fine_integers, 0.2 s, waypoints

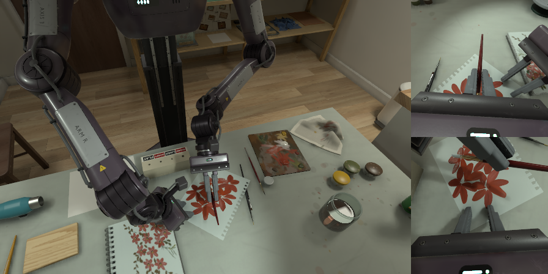R 515 -42 16, -20 50 -84, 93 38 0, 30. L 521 39 66, 79 -11 -60, -14 -99 0, 8. Base. Camera 808 -69 658, -64 19 -74, 28 96 1
51503,-4190,1634,-14709,-21910,-4289,3016,52123,3919,6596,27486,-1911,13703,846,0,0,0

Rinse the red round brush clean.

51445,-4237,1225,-14748,-21937,-4251,3017,52171,3905,6588,27481,-1907,13706,826,-1,1,0
